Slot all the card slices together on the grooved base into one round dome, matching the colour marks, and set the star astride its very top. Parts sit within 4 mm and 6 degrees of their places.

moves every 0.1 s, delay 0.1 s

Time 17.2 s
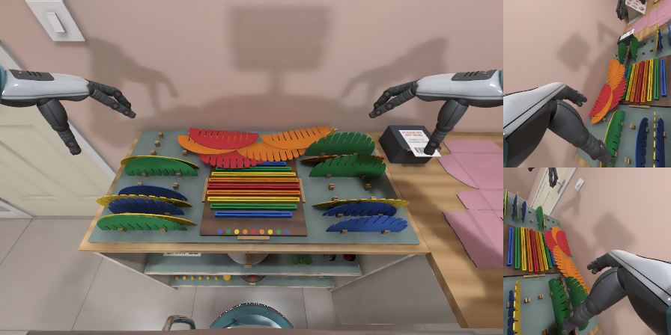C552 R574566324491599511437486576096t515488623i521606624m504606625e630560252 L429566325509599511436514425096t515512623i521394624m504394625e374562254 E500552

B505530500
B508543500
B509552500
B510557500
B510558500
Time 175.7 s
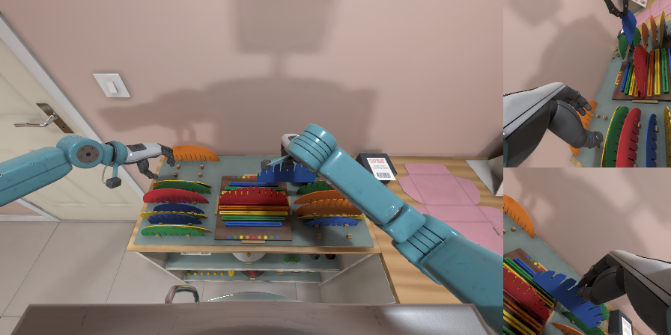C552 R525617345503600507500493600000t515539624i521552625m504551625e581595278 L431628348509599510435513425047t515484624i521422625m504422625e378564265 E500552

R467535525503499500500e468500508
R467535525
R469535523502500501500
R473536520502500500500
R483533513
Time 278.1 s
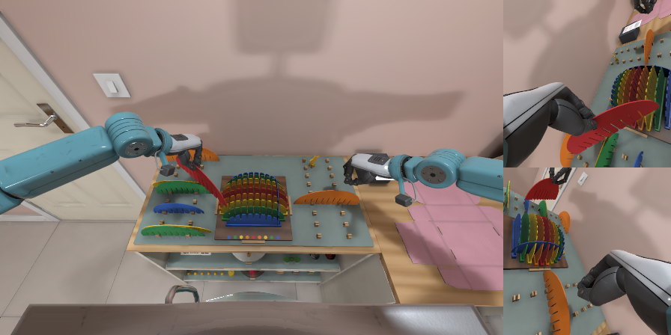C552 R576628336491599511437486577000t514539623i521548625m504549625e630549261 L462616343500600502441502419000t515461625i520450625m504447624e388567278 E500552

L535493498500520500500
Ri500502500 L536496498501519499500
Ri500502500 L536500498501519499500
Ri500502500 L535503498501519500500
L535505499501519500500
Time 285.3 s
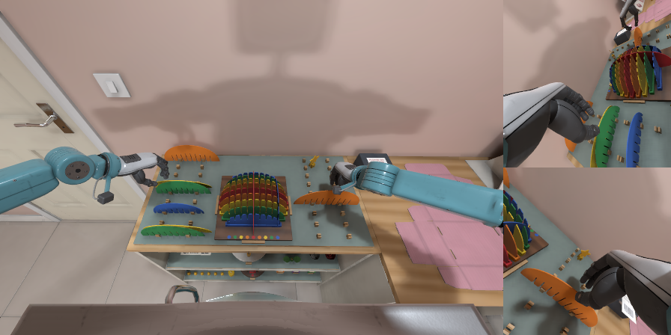C552 R573646343501600500502500600017t515531624i521563626m504563626e620568270 L430628338509599511435514425021t515471624i522435626m504436625e374561258 E500552

R499517500500500501500m500494500
R500515500t500505500i500494500m500494500
R499509500t500505500i500494500m500494500
Rt500505500i500494500m500494500
R500500500t500505500i500494500
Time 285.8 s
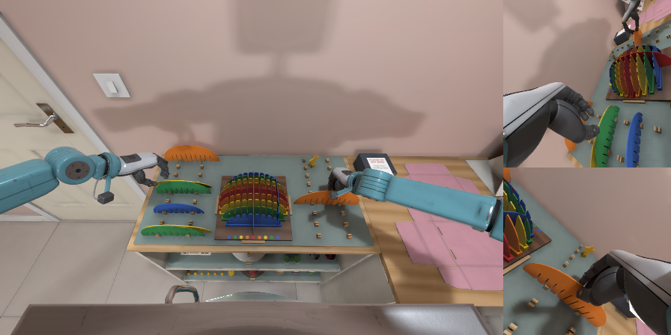C552 R573653343500600500502500600004t515537625i521556626m504555626e617572270 L430628338509599511435514425021t515471624i522435626m504436625e374561258 E500552

Rt500501499i500498499m500499499
Rt501505498i499497498m500498498
Rt501509497i499495498m500497498
Rt501511496i499494497
hold
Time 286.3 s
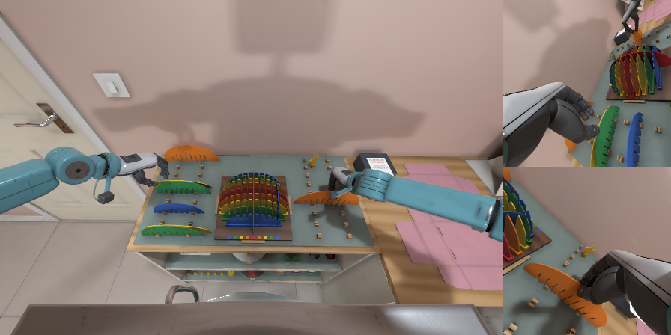C552 R573653343500600500502500600000t515539624i521552625m504553625e617572270 L430628338509599511435514425021t515471624i522435626m504436625e374561258 E500552

R500498500i499493497m500496498
R500490500
R500480501
R500477501
R500479500500499499500
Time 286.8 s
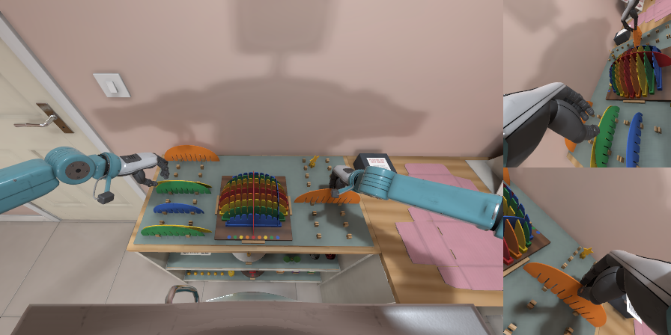C552 R573649343500600500502500600000t515540624i520552625m504553625e619570270 L430628338509599511435514425021t515471624i522435626m504436625e374561258 E500552

R500487500
hold
hold
hold
R497487499500498500500
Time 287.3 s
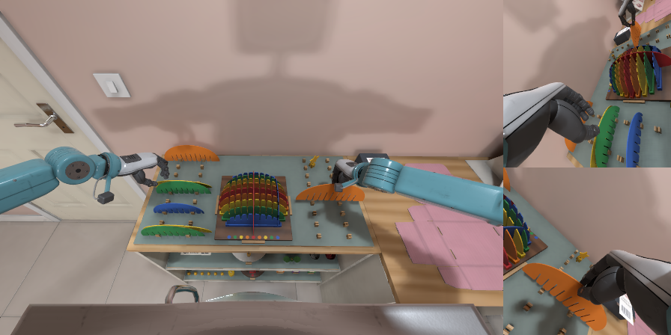C552 R573643343501600500501500600000t515540624i520552625m504552625e620567270 L430628338509599511435514425021t515471624i522435626m504436625e374561258 E500552

R493475499500495501500e506486501
R485474500500489501500e504485504
R478481499500484500500
R475484499500482500500
R474485499500482501500
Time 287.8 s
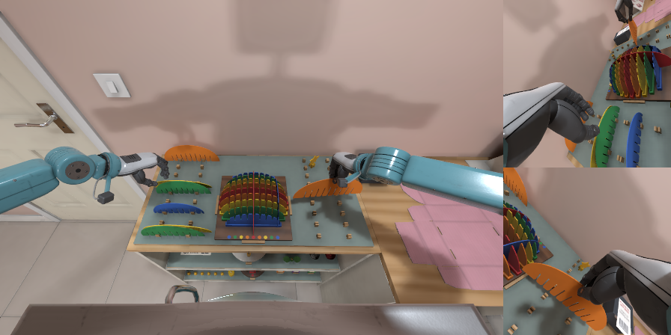C552 R567633343500600501486499599000t515540624i520552625m504552625e622562271 L430628338509599511435514425021t515471624i522435626m504436625e374561258 E500552

R474485499501482501500
R474486499501482501500
R475487499500482501500
R475487499500482501500
R475488499500482500500
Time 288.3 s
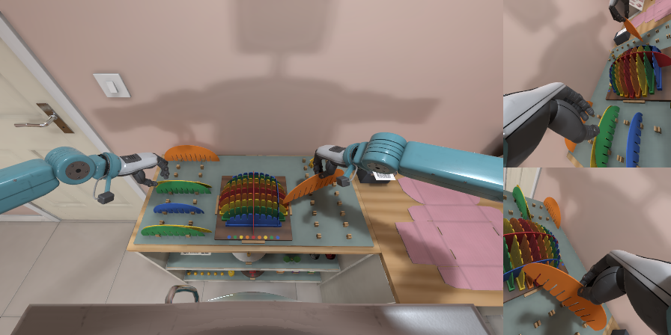C552 R553626342499600501454498589000t515540624i520552625m504552625e620559275 L430628338509599511435514425021t515471624i522435626m504436625e374561258 E500552

R474490499501482500500e492491514
R475491499501482501500
R475492499500482501500
R474493499500482501500
R475495499500482501500
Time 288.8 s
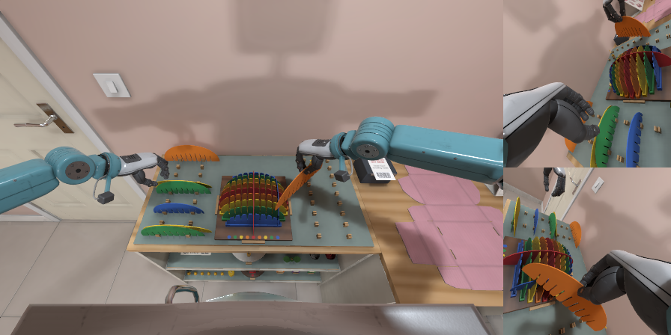C552 R539620341497600502428497569000t515540624i520552625m504552625e615555283 L430628338509599510435514425021t515471624i522435626m504436625e374561258 E500552

R475496499501482501500
R475497499501482500500t500510497
R475498499501482500500
R475499500500482500500
R475501499500482501500
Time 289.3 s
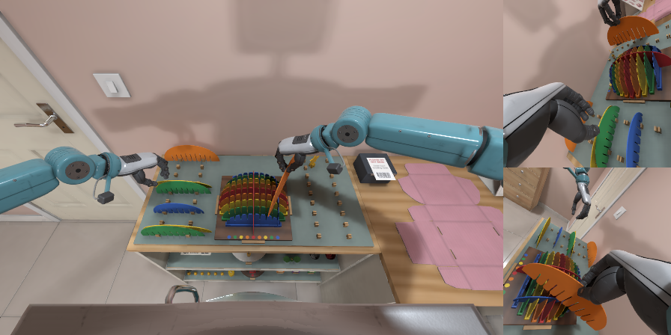C552 R526619341496600501409496542000t514540624i520552625m504552625e607555290 L430628338509599511435514425021t515471624i522435626m504436625e374561258 E500552

R474501499501482501500
R475500499501482500500
R476500499501482500500
R480500499501485501500
R485500499500490501500e483500508
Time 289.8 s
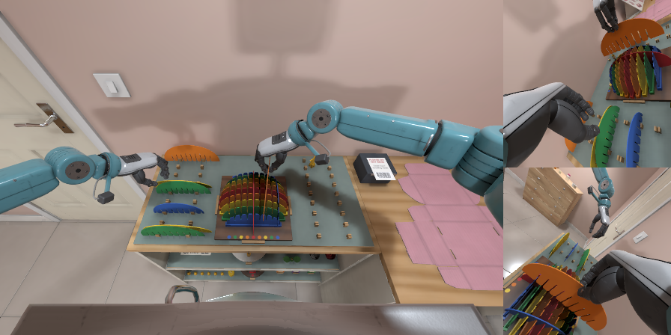C552 R513619340495600501401495509000t514540624i520552625m504553625e594559297 L430628338509599511435514425021t515471624i522435626m504436625e374561258 E500552

R492499500500495500500e490498505
L500500500
hold
hold
R500508499
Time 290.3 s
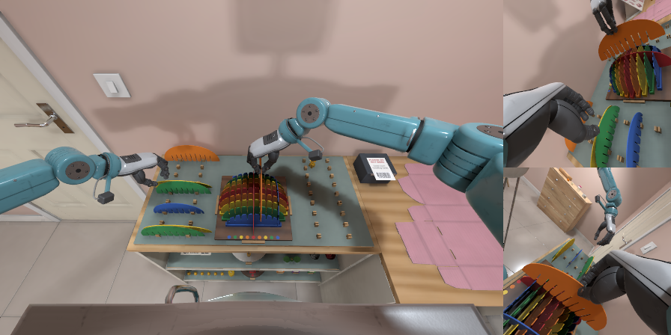C552 R508619340495600500400495500000t514540624i520552625m504553625e590559299 L430628338509599511435514425021t515471624i522435626m504436625e374561258 E500552

R500515499
R500519499
R500519500
R500519500
R500519500
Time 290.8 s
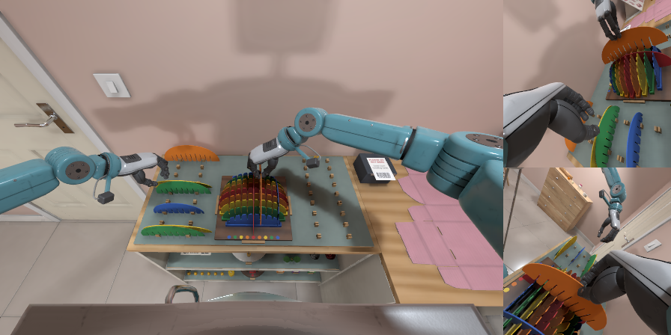C552 R508626340495600500400495500000t514540624i520552625m504553625e588563298 L430628338509599511435514425021t515471624i522435626m504436625e374561258 E500552

R500519500
R500519500
R500518500
R500518500
R500517500e495506499
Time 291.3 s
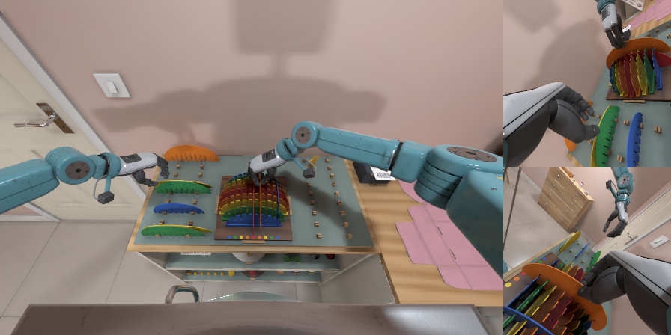C552 R508636340495600500400495500000t514540624i520552625m504553625e585569297 L430628338509599511435514425021t515471624i522435626m504436625e374561258 E500552

R500515500
R500509500
hold
hold
hold
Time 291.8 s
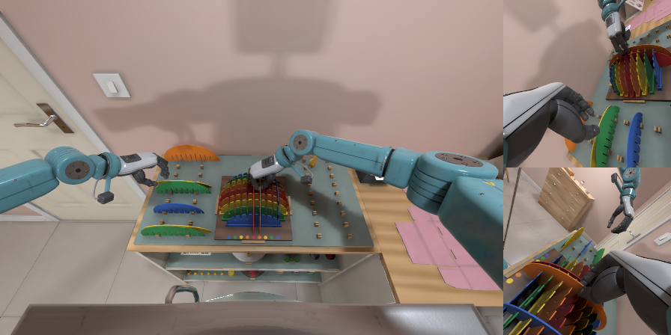C552 R508642340494600500400494500000t514540624i520552625m504553625e583572296 L430628338509599511435514425021t515471624i522435626m504436625e374561258 E500552

Rt500505498i500497499m500498499 L501506499499495500500t500499500i500503500m500501500
Rt499500500i500499500m500499500 L502512498498490501500t500495499i499505499m500502499
Rt500499500i500501500m500501500 L503518496497486501500t500499500i500502499m500501500
Rt500498500i500502500m500502500 L503520496497483501500t500495499i500503499m500502500
R501498500t500498500i500503500m500503500 L504521496497482502500t500500501i500499500m500500501
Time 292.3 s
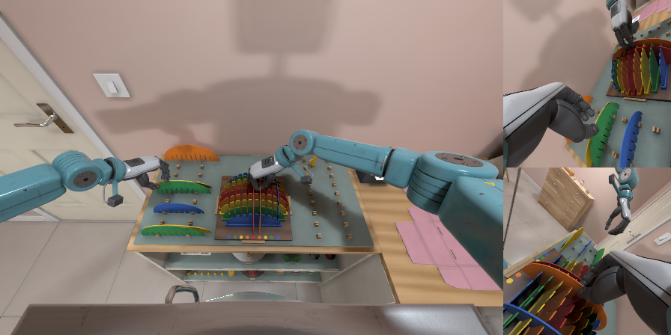C552 R508642340495600500400495500000t514538624i520553626m504553626e583571296 L431633337507599509445511417015t515468624i521439625m504437625e375564258 E500552

R501495500t500497500i500503500m500503500 L504521497497481502500t500499500i500501500m500500499
R506488500500502500500t500492500i500509500m500509500 L503522497497481501500t500502501i500498501m499500500
R513482500500504501500t501493500i500509500m500509500 L503522496497481501500t500501500
R527483499501510501500 L503521496497482502500i500499500
R540489498501515501500 L503520497497482502500
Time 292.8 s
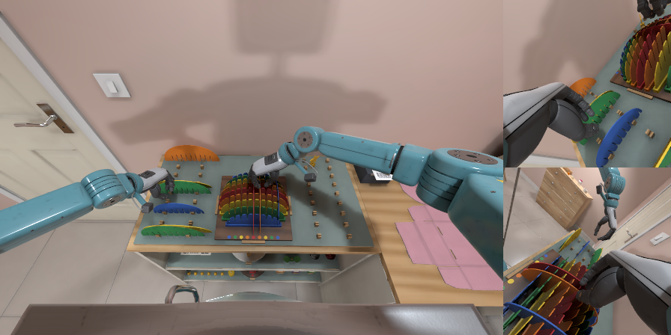C552 R511637340494600501400494503014t514532624i520561625m504561625e588569296 L433644335502600504476505403016t515468624i521438626m504438625e380576256 E500552

R546493497500517502500i501501500e545488478 L503517497497485501500m501500500
R547494497500518502500e541487477 L502513497498489501500
R546494497500518502500e538487475 L500507499
R546495497500517502500 L500502500
R547495498500517502500 L500500500500500500500
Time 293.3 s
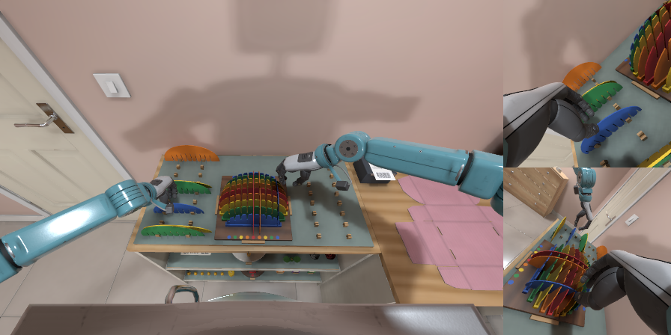C552 R534633339492600504406491533020t515530624i521564625m504564625e610563285 L434652334500600500498500400016t515469624i521438625m504438625e386584256 E500552

R547495498501518501500
R546495497501518501500
R546495497500517502500
R546495498500517502500
R544495498501517501500
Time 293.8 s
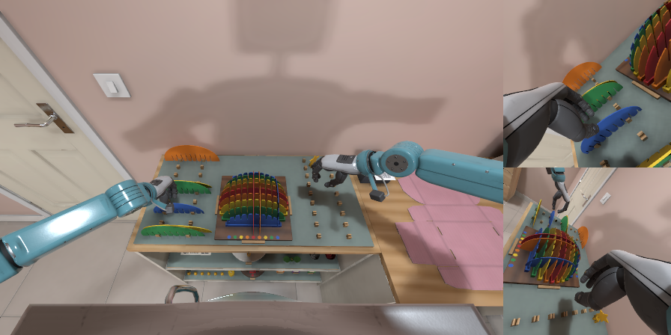C552 R559630337491599508422488561020t515530624i521564625m504564625e625557269 L434652334500600500498500400016t515469624i521438625m504438625e386584256 E500552

R537496498501514501500
R527497498500510501500
R514499500
R504500500500502500500
hold
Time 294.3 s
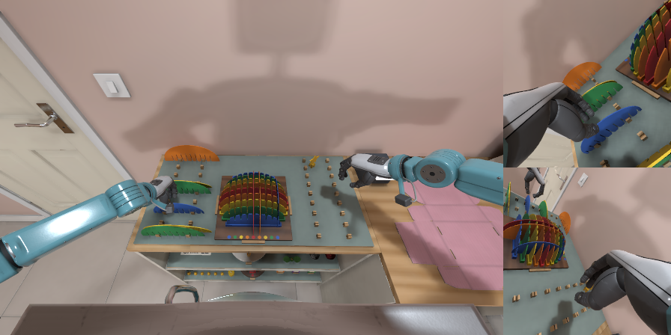C552 R576628337491599511437486576020t515530624i521564625m504564625e630553259 L434652334500600500498500400016t515469624i521438625m504438625e386584256 E500552

R500500500
L500501500t500498500i500502500m500503500
L500507500t500495500i500504500m500505500
L500514500
L501516500499499500500t500496500i500504500m500505500
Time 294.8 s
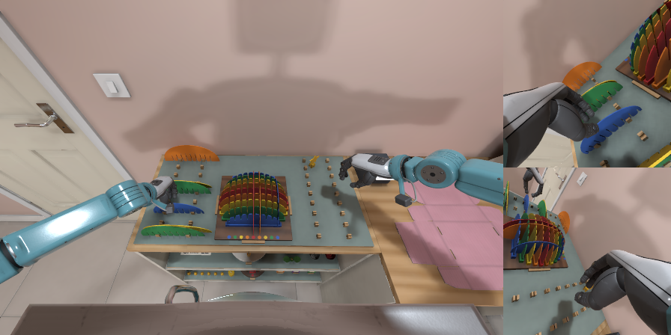C552 R576628337491599511438486577020t515530624i521564625m504564625e631553259 L433653334500600500498500400012t515467624i521440625m505440625e386584256 E500552

L501515500t500496500i500504500m500505500
L500509500500500500500t500496500i500504500m500505500
Lt500496500i500505500m500505500
L500500500t500496500i500505500
Lt500498499i500501499m500501499
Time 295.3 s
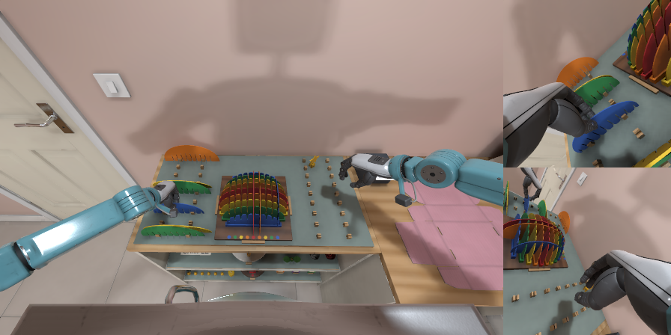C552 R576628337491599511438486577020t515530624i521564625m504564625e631553259 L434659334500600500499500400000t515462625i521446625m504447626e389587256 E500552

Lt500494497i499502498m500502498
Lt501490496i499504498m500503498
Lt501490496i499505498
Lt501491497m500504498
L500498500
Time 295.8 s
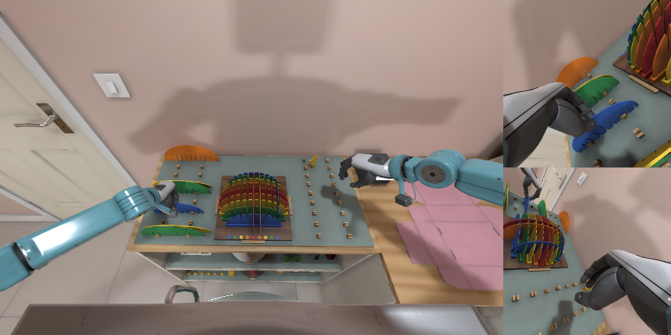C552 R576628337491599511437486577020t515530624i521564625m504564625e631553259 L434659334500600500499500400000t515460624i521447625m504447625e389587256 E500552

L500490500
L500481500e492490503
L501477500
L500479500
L500487500
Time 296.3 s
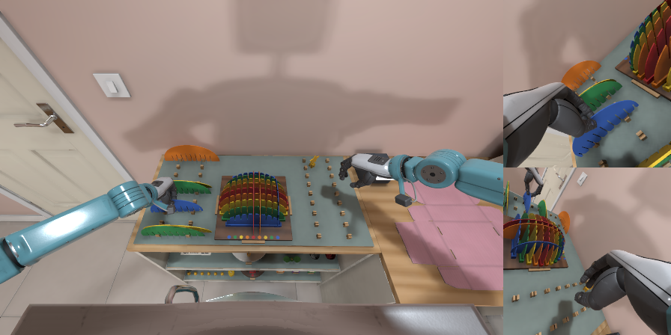C552 R576628337491599511437486577020t515530624i521564625m504564625e631553259 L434652334500600500499500400000t515460624i520447625m504447625e386584257 E500552

hold
hold
hold
L506496501500506500500
L512491502501511499500
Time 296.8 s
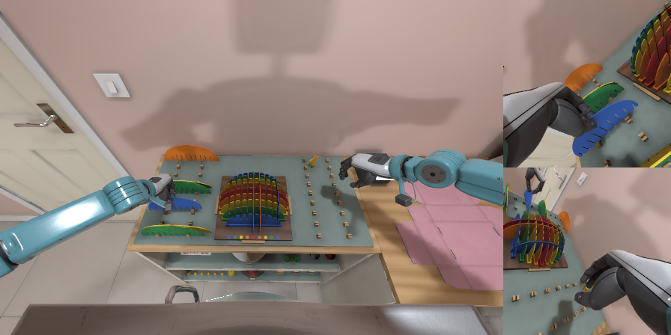C552 R576628337491599511437486577020t515530624i521564625m504564625e631553259 L434649334500600500498500400000t515460624i520447625m504447625e385582257 E500552

L516487503501515499500
L519486502500518499500
L519485503500520500500
L519485503501520500500
L520485503501520499500
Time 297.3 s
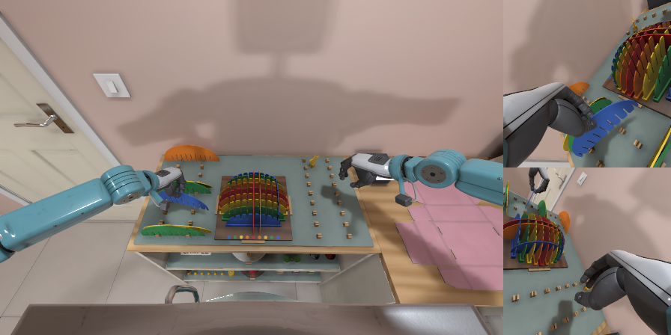C552 R576628337491599511438486577020t515530624i521564625m504564625e631553259 L443642335501600501467501405000t515460624i520447625m504447625e384579261 E500552

L521485503500519499500
L520486503500519499500
L520487503501520499500
L520490503501520499500
L520491503500519499500
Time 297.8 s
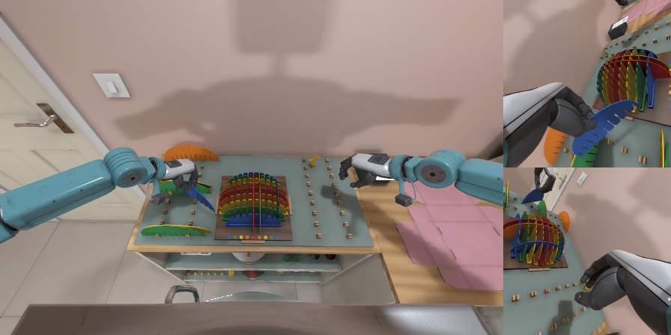C552 R576628337491599511437486577020t515530624i521564625m504564625e631553259 L454635337502600502436503423000t515460624i520447625m504447625e385574268 E500552

L520492503500519499500
L520494503500520499500
L520495503501520499500
L520496503501520499500t500492497
L520498503501520500500
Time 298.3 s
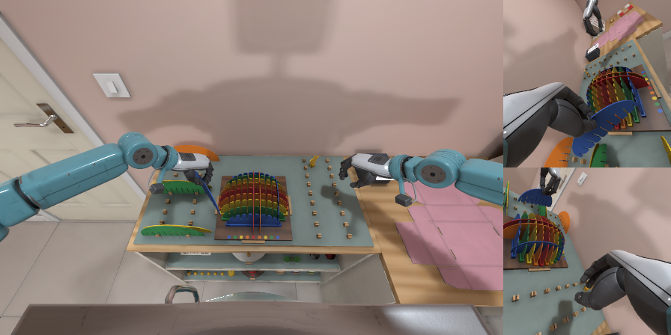C552 R576628337491599511437486577020t515530624i521564625m504564625e631553259 L465631338505600501413504451000t515460624i520447625m504447625e391573276 E500552

L520499503501519500500
L520500503500519499500
L520500504500520499500
L520500504501520499500
L520499503501519500500
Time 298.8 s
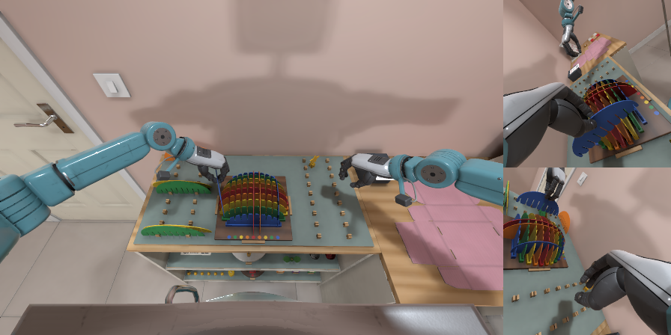C552 R576628337491599511437486577020t515530624i521564625m504564625e631553259 L476631340506600500401506485000t515460624i520447625m504447625e401574285 E500552

L516499502501515500500
L512500502501511500500
L506500501501506500500
L502500500500502500500
Le500497502
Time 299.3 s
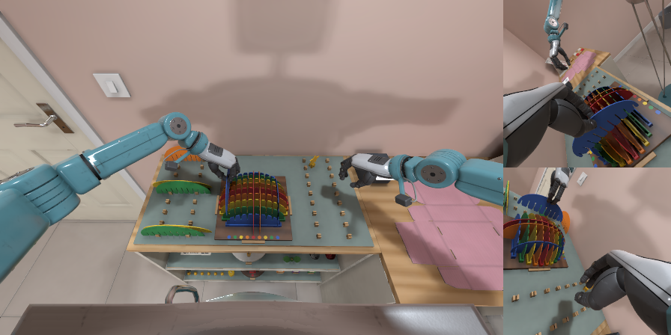C552 R576628337491599511437486577020t515530624i521564625m504564625e631553259 L482631341506600500400506506000t515460624i520447625m504447625e411575291 E500552

L500500500500500500500
hold
L499502500
L499508500
L500516500
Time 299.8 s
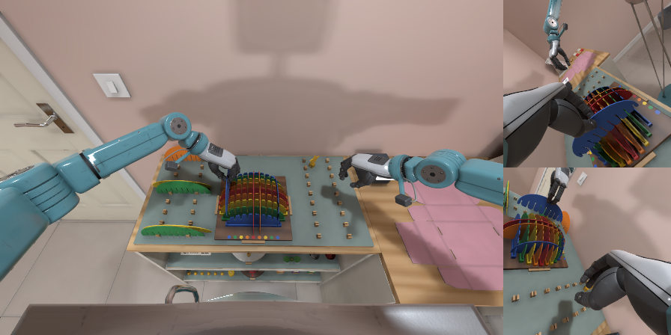C552 R576628337491599511438486577020t515530624i521564625m504564625e631553259 L482631341506600500400506506000t515460624i520447625m504447625e411574292 E500552

L500520500
L500520500
L500519500
L500519500
L500518501
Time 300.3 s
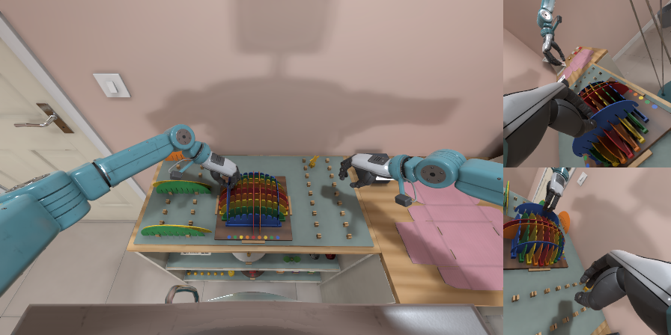C552 R576628337491599511437486577020t515530624i521564625m504564625e631553259 L482641341506600500400506506000t515460624i520447625m504447625e414578290 E500552

L500517500
L500510500
hold
L500500500
hold
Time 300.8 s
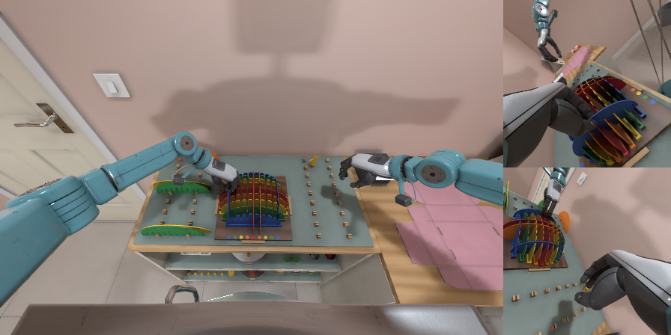C552 R576628337491599511437486577020t515530624i521564625m504564625e631553259 L482647341506600500400506506000t515460624i520447625m504447625e417581290 E500552

Lt499494498i500503499m500503499
Lt500498500i500501500m500501500
Lt500501500i500499500m500499500
Lt500501500i500499500m500499500
Lt500502500i500498500m500498500
Lt500502500i500497500m500497500
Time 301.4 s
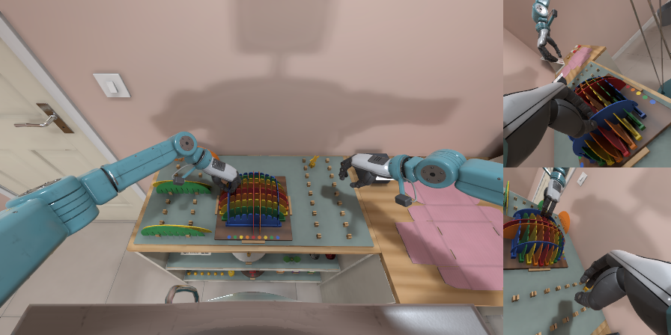C552 R576628337491599511437486577020t515530624i521564625m504564625e631553259 L482647341506600500400506506001t515462624i521445625m504446625e417581290 E500552

Lt500506500i500494500m500492500
Lt500511500i500489500m500488500
hold
hold
Lm500497500
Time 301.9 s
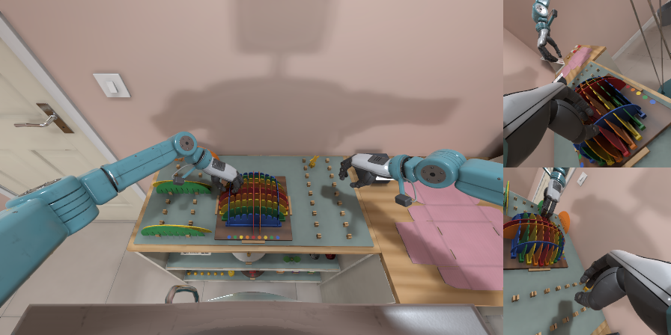C552 R576628337491599511437486577020t515530624i521564625m504564625e631553259 L482647341506600500400506506022t515472624i521435625m504434625e417581290 E500552

Li501499500
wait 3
L500498500
L500495500
L498489498500497499500
L496484496501493499500
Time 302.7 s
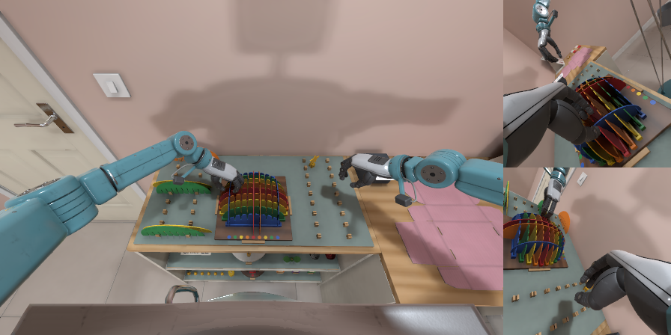C552 R576628337491599511437486577020t515530624i521564625m504564625e631553259 L482646341506600500400506506026t515473624i522433625m504432625e416580290 E500552

L494490492501488500500
L494500489500484500500e475499486
L494506487500482499500e475500484
L494507487501481499500
L494507487501481499500
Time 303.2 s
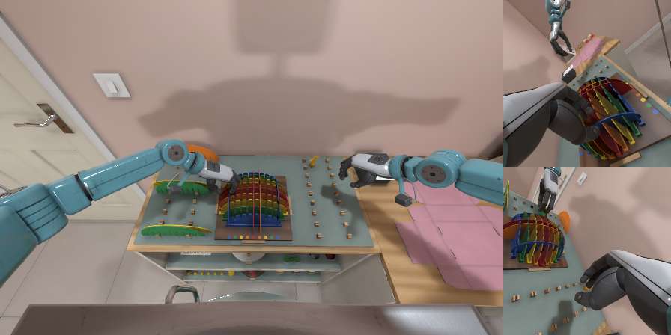C552 R576628337491599511437486577020t515530624i521564625m504564625e631553259 L479643337507600502402507483026t515473624i522433625m504432625e405579284 E500552

L494506487501481499500
L494506487501481499500
L494507487501481499500
L494507487500481499500
L494506488500481499500
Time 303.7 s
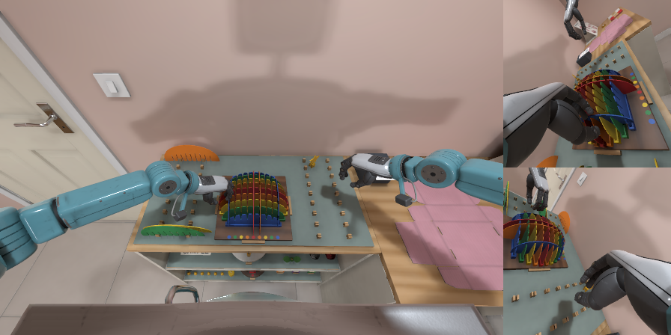C552 R576628337491599511437486577020t515530624i521564625m504564625e631553259 L476646330507600507413509451026t515473624i522433625m504432625e396582274 E500552

L493506488501481499500
L493507488502481499500
L494507488501481499500
L494506488501481500500
L494506488501482500500
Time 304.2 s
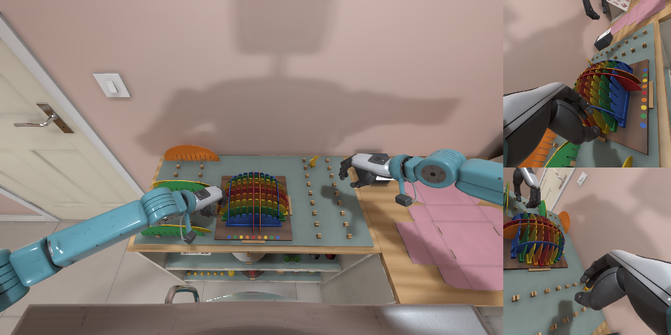C552 R576628337491599511437486577020t515530624i521564625m504564625e631553259 L473650323506599510436512424026t515473624i522433625m504432625e396592259 E500552

L494507488501482499500
L494507488501481499500
L495507488501481500500
L494508488501481500500
L494510489501482500500
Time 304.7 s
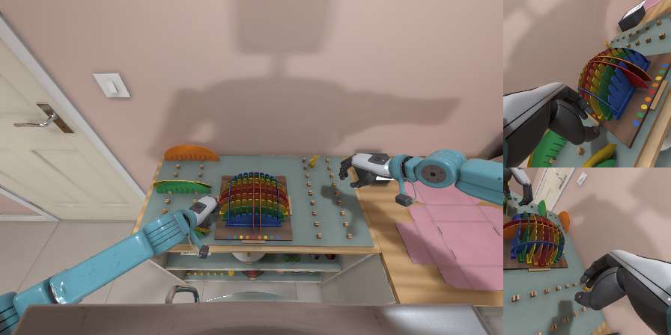C552 R576628337491599511437486577020t515530624i521564625m504564625e631553259 L470653317503599513465513407026t515473624i522433625m504432625e401601245 E500552

L496517493501487500500e513509484
L498522498501493500500
L500515500
L500506500
hold
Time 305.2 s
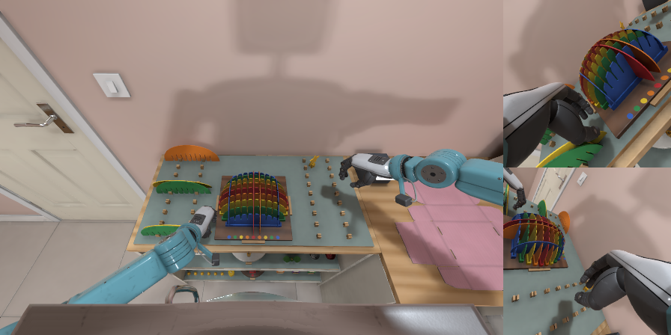C552 R576628337491599511438486577020t515530624i521564625m504564625e631553259 L468661314501599515484515402026t515473624i522433625m504432625e407605237 E500552

hold
L500507502
L500513503499500500500
L499514502
L497511501
